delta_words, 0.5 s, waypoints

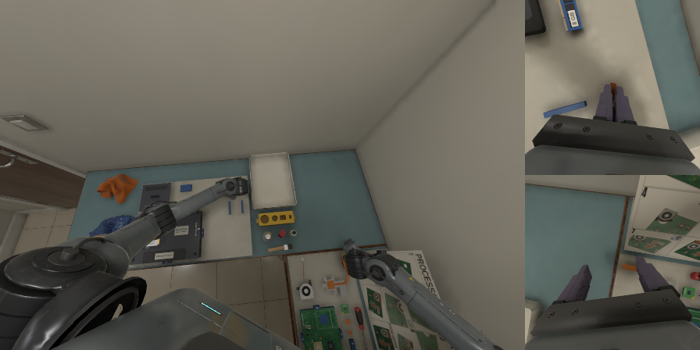R 400 837 -15, 43 88 19, 42 -1 -91, 80. L -194 961 288, -45 88 16, 33 0 94, 9. Base. Head 25 68. Camera 1015, 0 93 38, 100 0 0

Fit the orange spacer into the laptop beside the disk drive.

R right 0 L left 36 up 48 near 19 cw 5 close 2 B500500500
